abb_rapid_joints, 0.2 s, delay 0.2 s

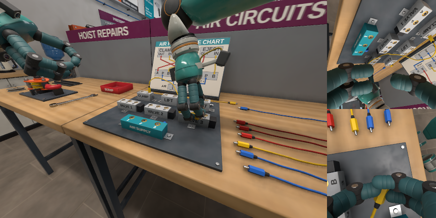R joints 99 34 -87 81 -75 97 96, 433 -86 924, -28 -24 -93, -85 52 12, 0, tips 0 -9 130, 12 -3 126, -12 12 131. L joints 65 89 -54 112 -56 45 25, 474 207 1034, 29 -69 -66, 95 10 30, 20, tips 0 19 129, 12 -17 130, -12 -18 131. Torso joints 476. Base. Head 0 26. Camera 200 0 1060, 90 0 -43, 0 -100 0
T_ROB_R: MoveAbsJ [99.2,34.4,-87.0,81.2,-74.8,96.8,96.1], vmax, fine, tool0;
T_ROB_R: g_MoveTo 0.0;
T_ROB_R: Set_thumb [0.0,-9.0,130.1];
T_ROB_R: Set_index [11.5,-2.5,126.3];
T_ROB_R: Set_middle [-11.5,11.6,131.5];
T_ROB_L: MoveAbsJ [64.6,88.8,-53.7,112.0,-55.8,44.7,24.8], vmax, fine, tool0;
T_ROB_L: g_MoveTo 20.0;
T_ROB_L: Set_thumb [0.0,19.3,129.3];
T_ROB_L: Set_index [11.5,-17.3,130.3];
T_ROB_L: Set_middle [-11.5,-18.2,130.6];
Set_torso [475.9];
Set_base [0.0,0.0,0.0];
Set_head [0.1,25.8];

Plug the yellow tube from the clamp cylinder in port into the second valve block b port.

T_ROB_R: MoveAbsJ [97.7,23.6,-95.5,67.1,-71.8,103.3,92.8], vmax, fine, tool0;
T_ROB_R: Set_thumb [0.0,-1.4,124.6];
T_ROB_R: Set_index [11.5,-2.4,126.8];
T_ROB_R: Set_middle [-11.5,0.7,125.5];
T_ROB_L: MoveAbsJ [64.6,88.9,-53.6,112.1,-55.7,44.7,24.7], vmax, fine, tool0;
T_ROB_L: g_MoveTo 20.2;
T_ROB_L: Set_thumb [0.0,19.8,129.3];
T_ROB_L: Set_index [11.5,-17.5,130.5];
T_ROB_L: Set_middle [-11.5,-18.4,130.9];
Set_base [0.1,-0.1,0.0];
